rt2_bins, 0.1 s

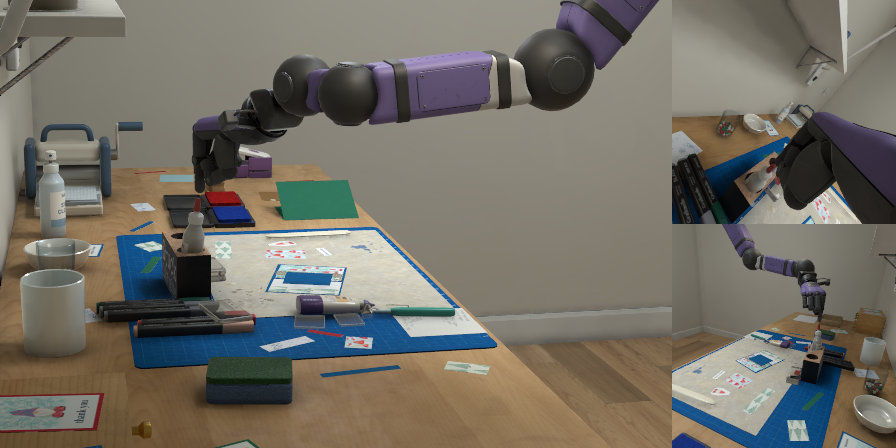R 220 619 908, 24 23 -94, 84 45 32, 0, tips 21 45 80, 18 49 119, 6 37 87, -9 31 78, -19 32 71. Camera -1268 766 1240, 95 -21 -25, -21 -98 2

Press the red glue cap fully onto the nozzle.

0 128 128 126 128 128 128 255 128 128 128 128 128 128 128 128 128 128 128 128 128 128 128
